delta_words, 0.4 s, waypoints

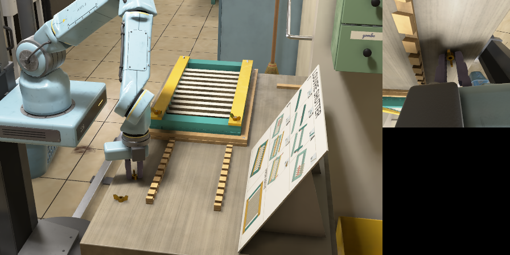R -132 757 1167, 0 100 0, -98 0 -22, 16. Base. Camera 773, 0 47 88, 100 0 0

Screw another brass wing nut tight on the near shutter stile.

R right 0 close 16 B500500500
